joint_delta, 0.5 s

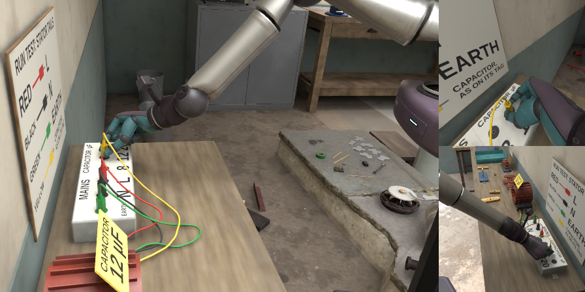R joints 11 76 26 69 36 -27 6, 807 48 71, 55 45 -71, 64 -77 0, 6, tips 14 31 124, 16 58 126, 7 45 63, -10 43 56, -22 42 50. Torso joints 759. Camera 491 869 509, 6 -90 -44, -99 -10 7

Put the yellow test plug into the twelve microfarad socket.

R497474494514525507488505t500498500i499507500m500499504r500498503l500499503
